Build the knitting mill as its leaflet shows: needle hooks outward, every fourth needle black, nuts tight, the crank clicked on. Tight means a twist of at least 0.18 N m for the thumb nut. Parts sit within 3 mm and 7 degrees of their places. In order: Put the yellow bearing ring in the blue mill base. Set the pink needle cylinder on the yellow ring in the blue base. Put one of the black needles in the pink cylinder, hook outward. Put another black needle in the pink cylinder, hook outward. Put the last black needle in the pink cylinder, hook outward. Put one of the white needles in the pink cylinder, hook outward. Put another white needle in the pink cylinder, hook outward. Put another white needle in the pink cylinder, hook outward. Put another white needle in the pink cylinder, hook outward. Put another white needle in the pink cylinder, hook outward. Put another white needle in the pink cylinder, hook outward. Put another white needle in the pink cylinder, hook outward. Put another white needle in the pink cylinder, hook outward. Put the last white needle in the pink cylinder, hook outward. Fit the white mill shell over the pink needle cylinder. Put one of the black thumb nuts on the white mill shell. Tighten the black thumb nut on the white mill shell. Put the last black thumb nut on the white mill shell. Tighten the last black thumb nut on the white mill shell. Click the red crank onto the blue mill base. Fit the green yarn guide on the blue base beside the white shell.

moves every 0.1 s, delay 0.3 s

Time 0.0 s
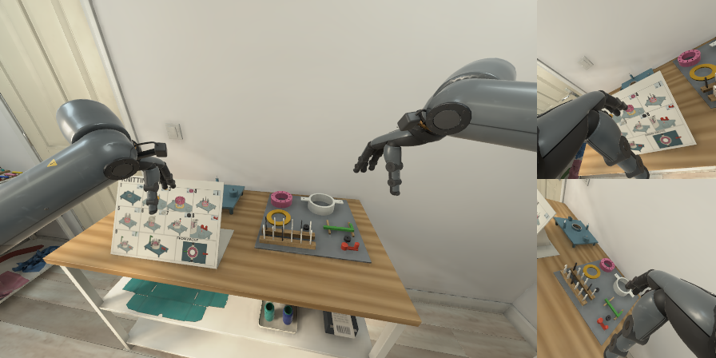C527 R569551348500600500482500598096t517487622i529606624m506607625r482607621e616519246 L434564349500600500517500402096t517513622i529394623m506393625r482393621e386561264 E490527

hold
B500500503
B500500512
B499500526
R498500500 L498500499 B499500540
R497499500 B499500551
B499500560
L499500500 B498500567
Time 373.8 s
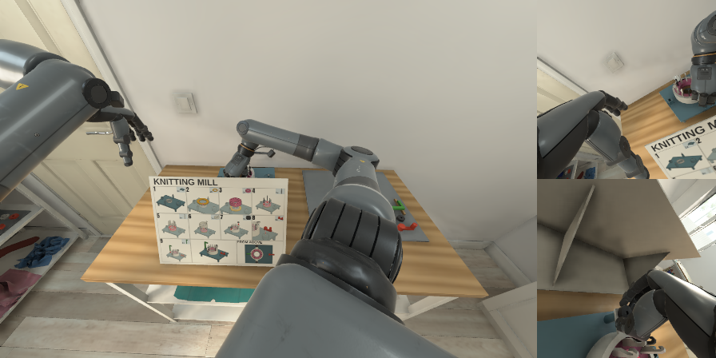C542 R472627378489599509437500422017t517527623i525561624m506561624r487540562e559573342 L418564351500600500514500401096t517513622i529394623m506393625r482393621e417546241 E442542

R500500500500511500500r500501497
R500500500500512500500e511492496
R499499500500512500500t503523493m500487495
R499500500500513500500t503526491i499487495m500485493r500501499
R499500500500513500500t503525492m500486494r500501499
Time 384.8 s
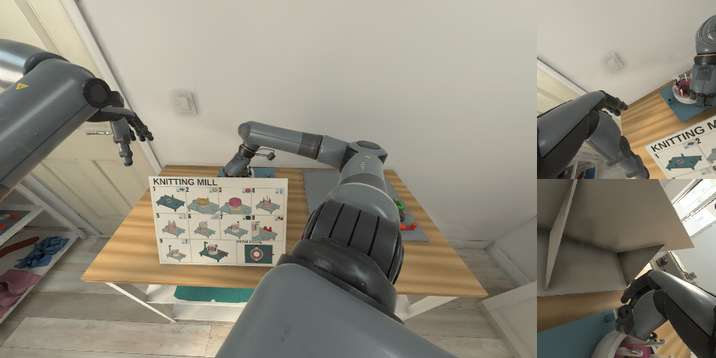C542 R472627378490599509433500426024t518528622i525568624m506568623r487540566e560570342 L418564351500600500514500401096t517513622i529394623m506393625r482393621e417546241 E442542

Rt500499500
Rt500502499
hold
Rt500501500
R500500500
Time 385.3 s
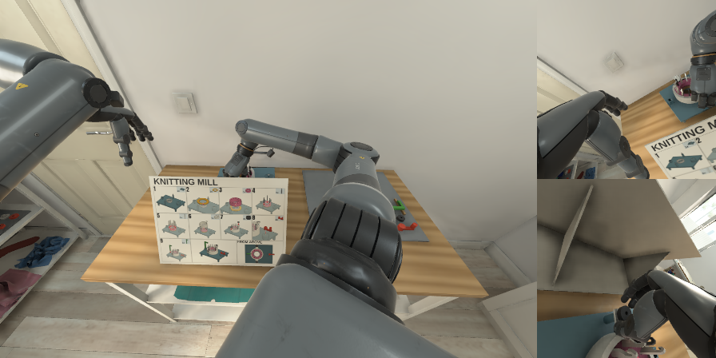C542 R471626378489599509437500422032t517522623i526571625m506571624r487540567e559570343 L418564351500600500514500401096t517513622i529394623m506393625r482393621e417546241 E442542

Rt500504500i500495500m500496500
Rt500505500
Rt500505500i500495500m500496500
Rt500499500i500495500m500496500
Ri500495500m500496500
Ri500495500m500496500
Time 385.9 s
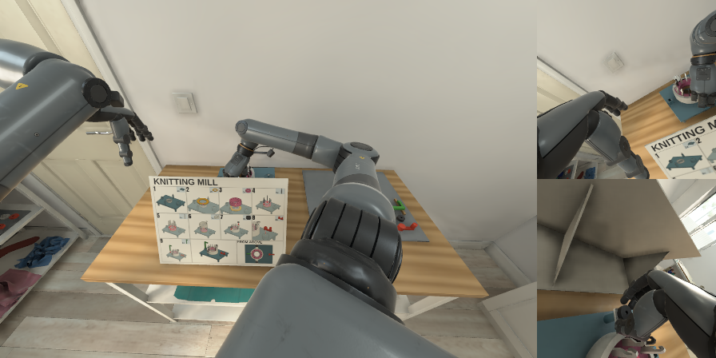C542 R471627378489599509437500422025t516525624i525566625m506567624r487540567e559570343 L418564351500600500514500401096t517513622i529394623m506393625r482393621e417546241 E442542

Ri499495500m500496500
Ri500500499m500496500
Ri500501499m500496500
Rt501507499i500495499m500498499
Rt502519495i499489497m500493496r500500498
Rt503525493i499486496m500490495r500500497
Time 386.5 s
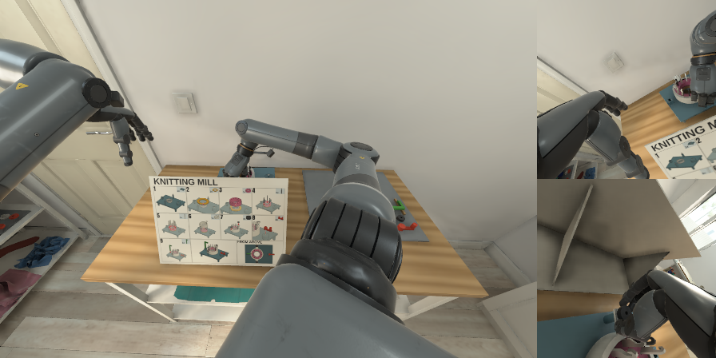C542 R471626378489599509437500422022t516523624i525562625m506561625r487540567e559570343 L418564351500600500514500401096t517513622i529394623m506393625r482393621e417546241 E442542

hold
Rt502523493i499486495m500489495r500500497
R500500500500503500500t502524493r500500497
R500500500500508500500t502524492i499486495
R500500500500511500500t502526491i499485494m500488494r500500497
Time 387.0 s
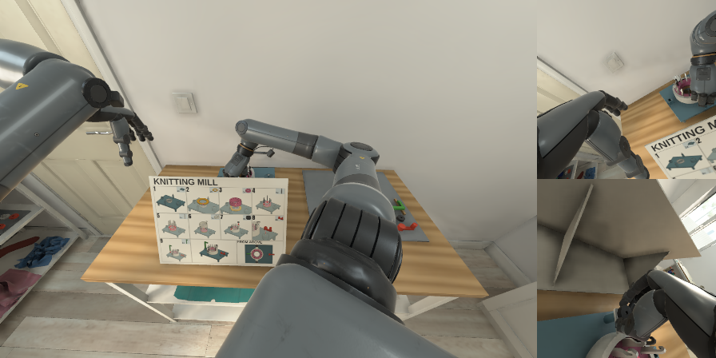C542 R471627378489599509437500422017t517526623i525560625m506561624r487540563e559570343 L418564351500600500514500401096t517513622i529394623m506393625r482393621e417546241 E442542

R500500500500512500500t503528490i499484494m500487494
R500500501500512500500r500501497
R499500501501512500500t505531488i499483493m500485493
R499500501501513500500i499482493r500501498
R499500501500513500500r500501499e509492496
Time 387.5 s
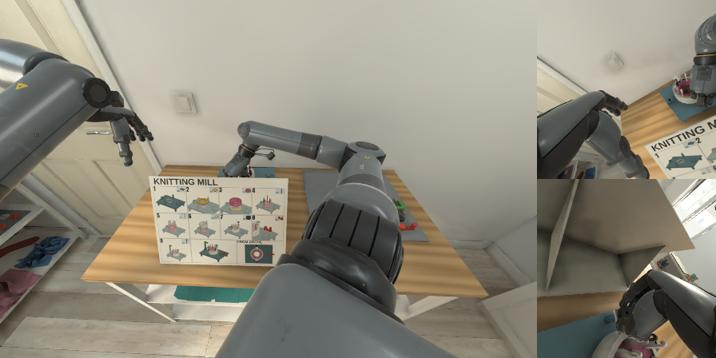C542 R471627378491599510425500434017t515527623i525559624m506561624r487540560e563569341 L418564351500600500514500401096t517513622i529394623m506393625r482393621e417546241 E442542

R499500501500512500500t505531488r500501499
R500500501500512500500
R500500501500513500500
R499500501501513500500
R500500501501512500500e508489496
